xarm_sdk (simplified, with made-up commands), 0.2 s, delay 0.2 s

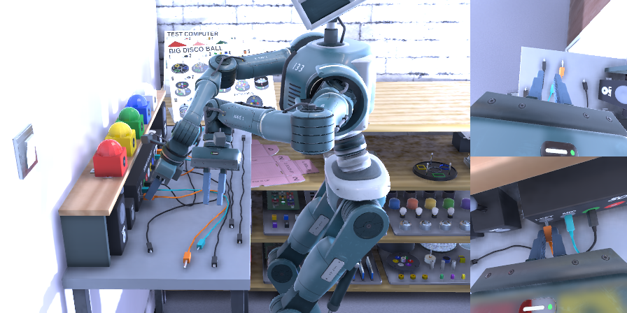R 532 161 45, 51 -1 -86, -2 -100 0, 14. L 344 402 147, 8 50 -86, 99 -14 1, 21. Base. Camera 271 1647 780, 1 -92 -39, -100 -1 -1
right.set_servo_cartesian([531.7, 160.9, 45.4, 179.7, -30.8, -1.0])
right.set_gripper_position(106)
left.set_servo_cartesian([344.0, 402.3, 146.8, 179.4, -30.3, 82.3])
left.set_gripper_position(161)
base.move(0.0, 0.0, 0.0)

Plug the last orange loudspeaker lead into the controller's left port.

right.set_servo_cartesian([552.1, 160.0, 45.6, 179.8, -31.0, -1.0])
right.set_gripper_position(0)
left.set_servo_cartesian([344.4, 402.4, 146.6, 179.4, -30.3, 82.3])
base.move(0.1, 0.0, 0.0)
